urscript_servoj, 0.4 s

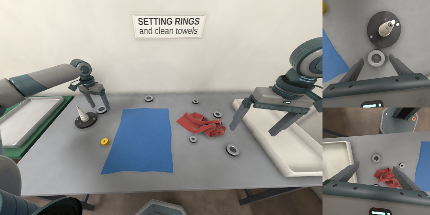R joints 104 57 -84 129 -73 99 -107, 449 -272 1000, 0 0 -100, 0 100 0, 128. L joints 85 67 -86 94 88 -90 24, 587 496 856, 0 0 -100, 5 100 0, 97. Torso joints 617. Base. Camera 136 16 1348, 72 14 -68, 18 -98 0
servoj([1.8172, 0.9959, -1.4699, 2.2490, -1.2722, 1.7233, -1.8589]) # right
rq_move(0) # right
servoj([1.4850, 1.1634, -1.4940, 1.6393, 1.5346, -1.5685, 0.4248]) # left
rq_move(61) # left
set_torso([0.617])
set_base([0.000, 0.000, 0.0000])

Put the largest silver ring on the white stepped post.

servoj([1.4552, 1.1641, -1.4985, 1.6388, 1.5198, -1.5348, 0.4236]) # left
set_base([0.000, 0.000, 0.0003])
